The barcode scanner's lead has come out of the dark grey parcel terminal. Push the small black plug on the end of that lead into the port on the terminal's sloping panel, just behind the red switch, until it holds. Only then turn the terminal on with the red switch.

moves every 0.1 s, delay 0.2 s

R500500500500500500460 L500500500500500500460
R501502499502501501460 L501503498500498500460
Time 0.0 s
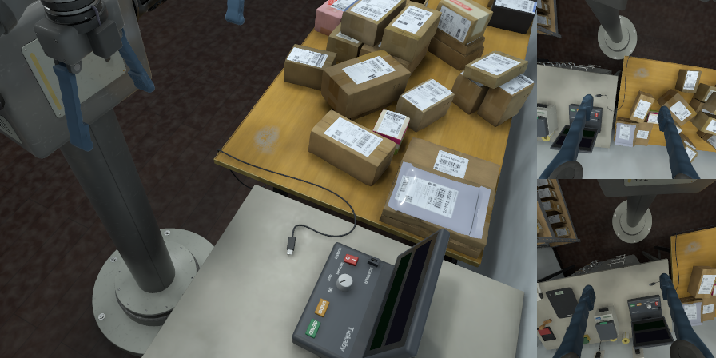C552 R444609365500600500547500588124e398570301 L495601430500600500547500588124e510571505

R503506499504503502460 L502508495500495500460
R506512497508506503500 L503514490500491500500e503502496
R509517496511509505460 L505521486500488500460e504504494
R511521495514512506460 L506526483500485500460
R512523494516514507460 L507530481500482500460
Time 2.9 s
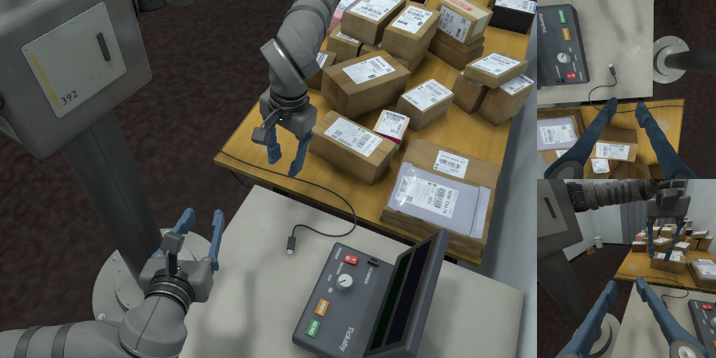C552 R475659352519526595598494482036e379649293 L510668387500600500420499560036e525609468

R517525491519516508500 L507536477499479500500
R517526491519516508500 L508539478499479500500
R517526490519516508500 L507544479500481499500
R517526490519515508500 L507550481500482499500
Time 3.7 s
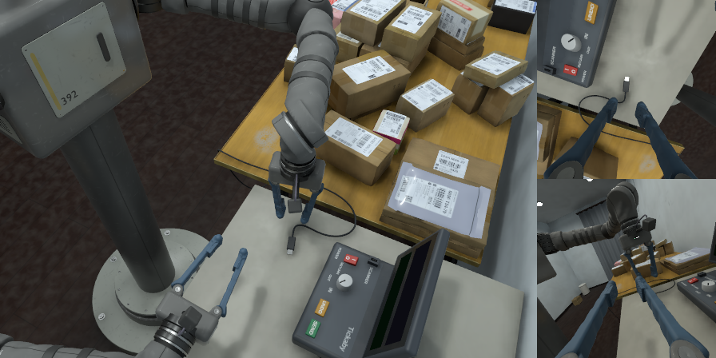C552 R485675346548493587586524455036e372668303 L515695374500600501402500521036e523627456

R507512496508507504500 L500525499
R505508497506505502500 L500518499
L500511500
R502502499
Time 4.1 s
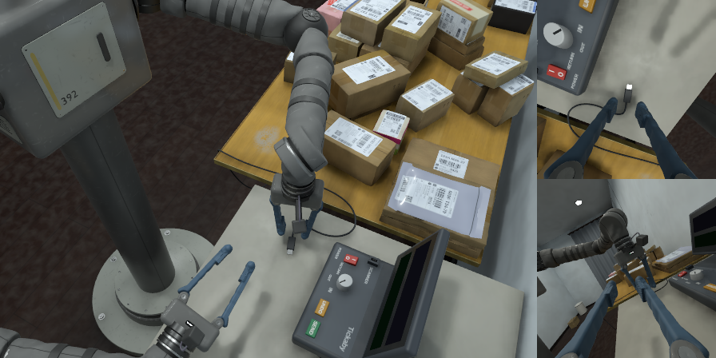C552 R488680344557486581580534450036e371672307 L515705373499600500402499518036e521634456

L500502500
R500500500500501501500
R500500500
hold
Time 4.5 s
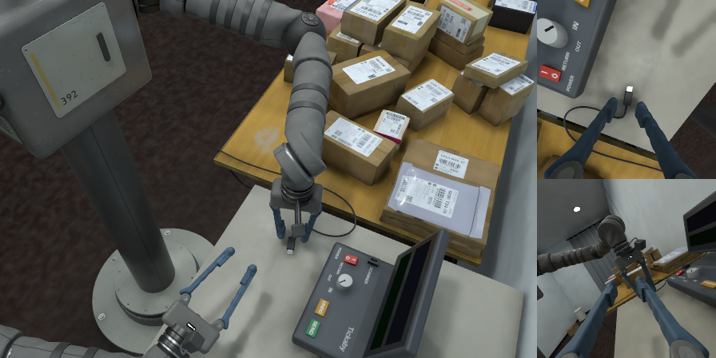C552 R489680343558485580579535450036e371673307 L515707373500600500402500518036e521634456

R500500500500500500500
R500500500 L500501500
L499504500
L498508499500499499500
L498513499
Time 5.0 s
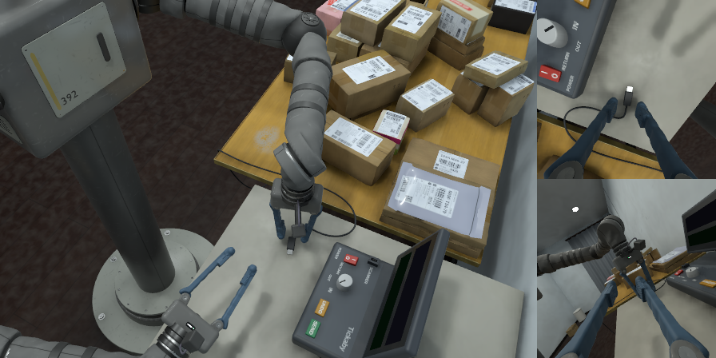C552 R489680344559485580578536449036e370673307 L515707373500600500402500518036e521635456

L498517499
L499517500
L500515500
L500511500
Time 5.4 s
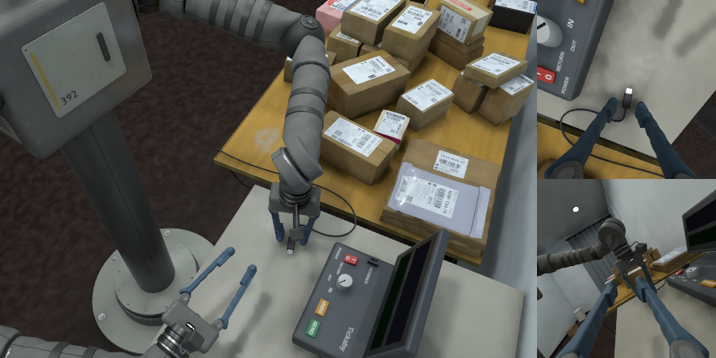C552 R489680344559485580578536449036e371673307 L514712372500600500401500517036e520637455

L500508500
hold
hold
L500501500500500500464
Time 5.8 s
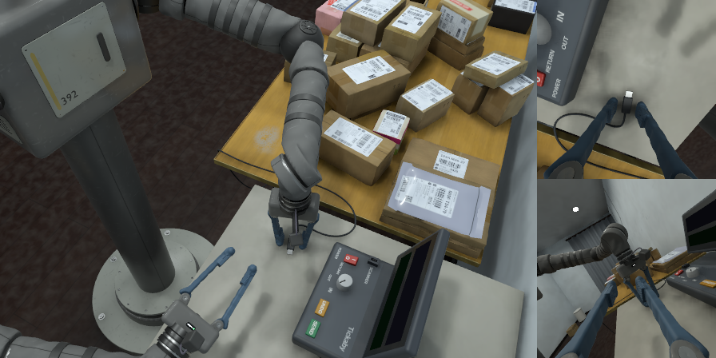C552 R489680344559485580578536449036e371673307 L514715372500600500401500517036e520639455

hold
hold
hold
hold
hold
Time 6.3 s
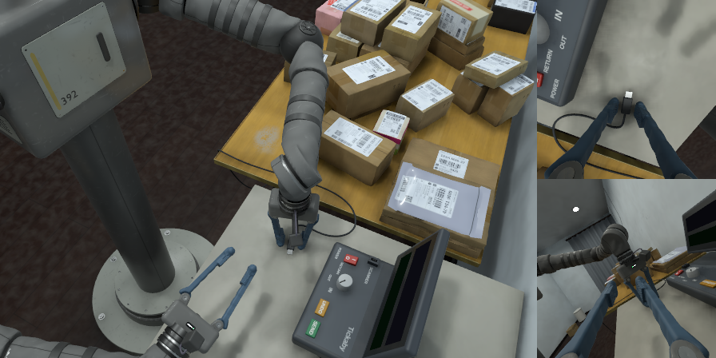C552 R489680344559485580578536449036e371673307 L514715372500600500401500517016e520639455

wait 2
L500491500
R501500501501500501500 L500481500500501499500
R502499502502499503500 L498469499499503497500
R503499504504499505500 L497462498499506494500
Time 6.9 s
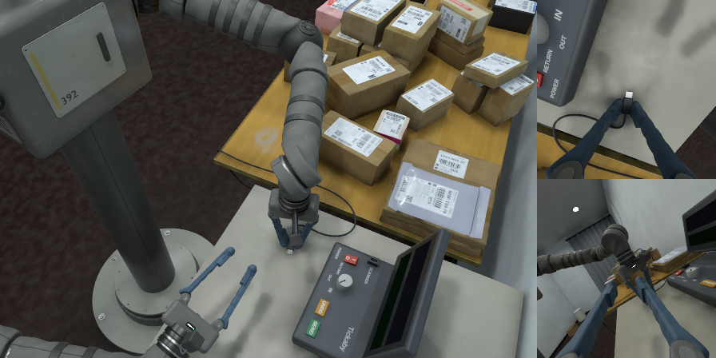C552 R489680344559485580578536449036e371673307 L514714372500600500401500517015e520638455

R504499506505499507500 L494461496499509490500
R505499508507498510500 L493463495499512487500
R508498511509497513500 L491466494499514486500
R510497513512497516500 L491467494498515485500e502476493
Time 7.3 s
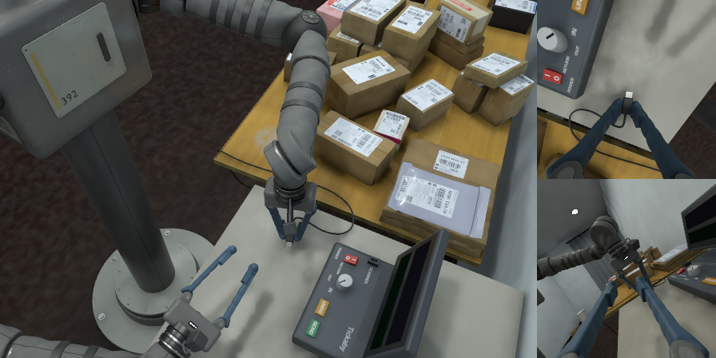C552 R490680345559485580577542452036e371673307 L513703372508600498403508523015e522630455

R511497515513497518500 L491467494498516485500
R511497516514497519500 L491468494498516485500
R511497517514496519500 L491468493498515484500e500467491
R512497516514496519500 L491468493498515485500e499461489
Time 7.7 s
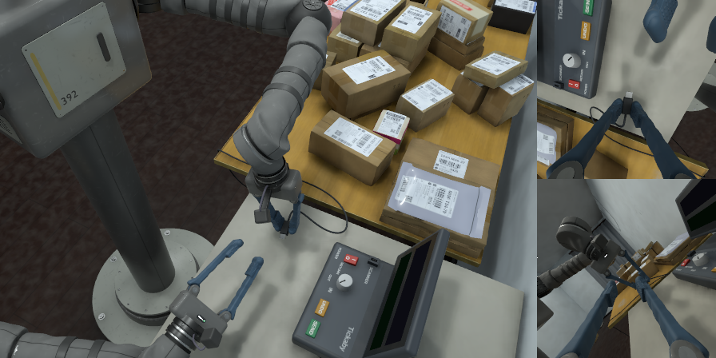C552 R493679349559485580569560461036e374672307 L510692370523597493411524539015e523622453

R511497515512497517500 L492470494498514486500e498462490
R510497512511498515500 L493474495499512488500e497463491
R507498510509498513500 L494479496499510490500e497469493
R506499508507498510500 L495483497499508492500e496473494
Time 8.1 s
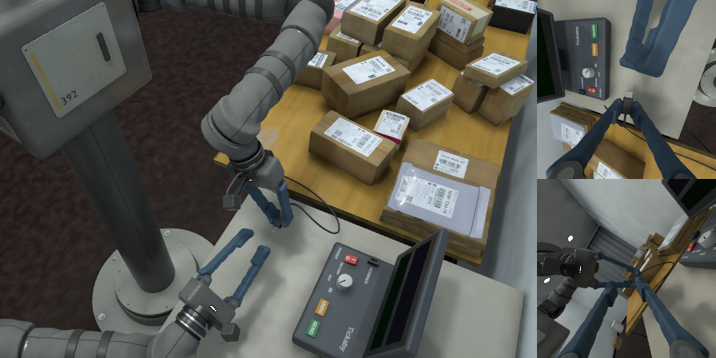C552 R497678354558485580557578474036e377672307 L508682368538592486424539551015e522610450

R504499506505498507500 L496488498499506494500e497481496
R503499505503499505500 L498492498
L499496499500502498500
hold
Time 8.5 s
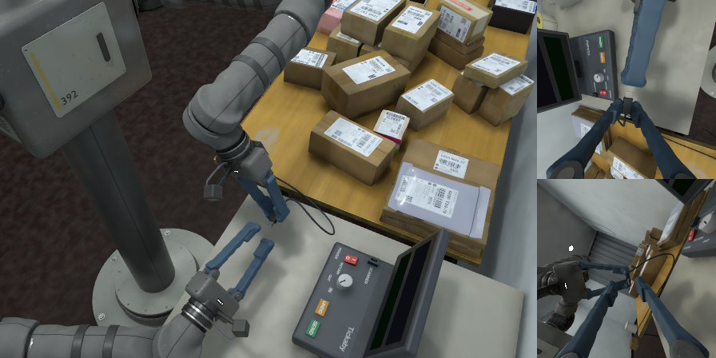C552 R498678356558485580548586481036e379671307 L506677367544588481432546557015e521603448

R500500500 L500499500
hold
hold
hold
R502499504501499499500
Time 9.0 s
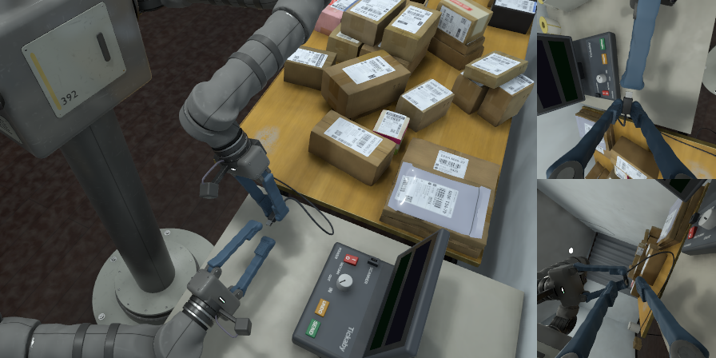C552 R499678357559485580546587482036e379671307 L506676366545587481434547558015e521602448

R505498508502498497500
R507498512503497495500
R509498513503497495500
R507498512502497495500
R506498510
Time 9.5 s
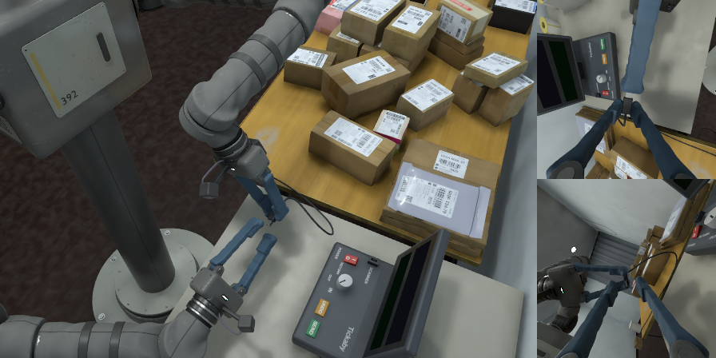C552 R500677359556482581550586485036e382673310 L506676366545587481434547558015e521602448

R503499506501499498500
hold
hold
R500500500500500500464
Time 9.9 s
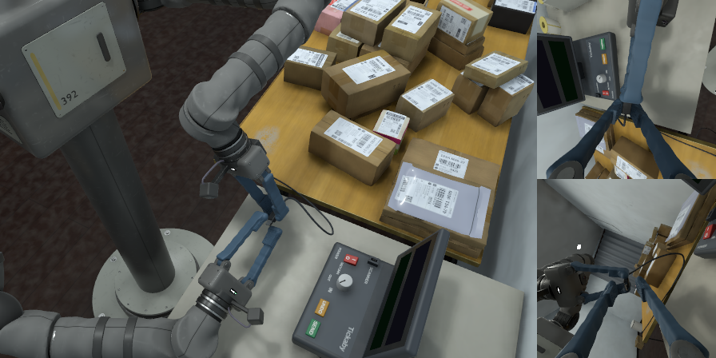C552 R502677362554478581553584487036e385674311 L506676366545587481434547558015e521602448

hold
hold
hold
hold
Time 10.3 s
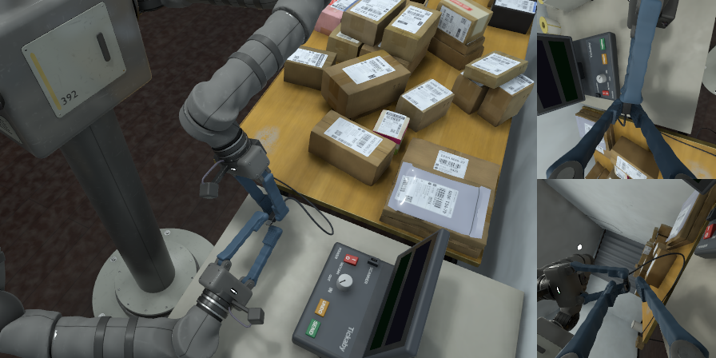C552 R502677362554478581553584488015e385674312 L506676366545587481434547558015e521602448

hold
R500500500
L500500500499500499500
hold
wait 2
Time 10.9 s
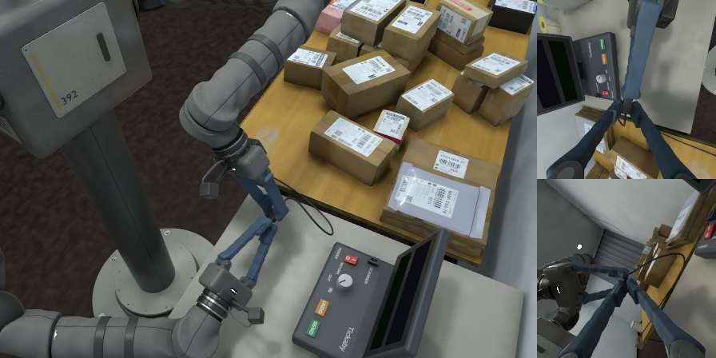C552 R502677362554478581553584487003e385674312 L506676366545587481433547558015e521602448

L500500500500500500520
hold
hold
hold
hold
